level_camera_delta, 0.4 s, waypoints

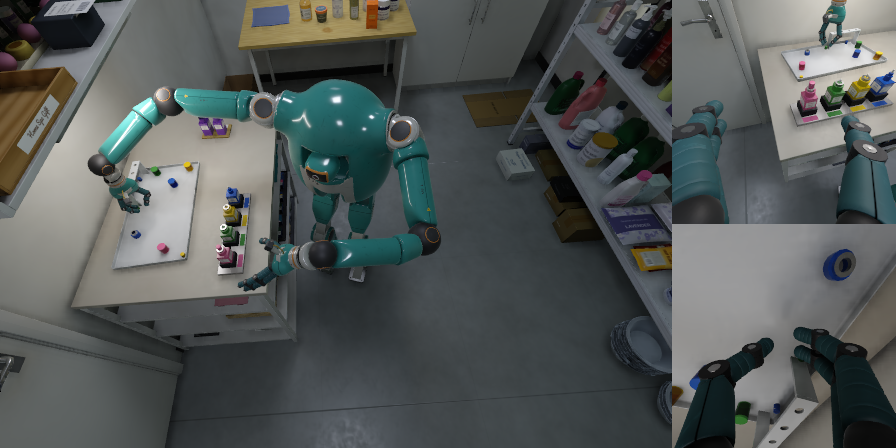R -808 961 694, -5 100 1, -82 -4 -57, 22, tips 0 -20 145, 12 18 147, -12 19 147. L -273 809 372, -87 47 14, 20 8 98, 126, tips 0 75 146, 12 -74 147, -12 -74 147. Base. Camera 1874, -4 85 52, 100 5 0

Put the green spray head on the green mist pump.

R455512506500504501501t500500500i500500500m500500500 L500501500500500500500t500500500 B500500500
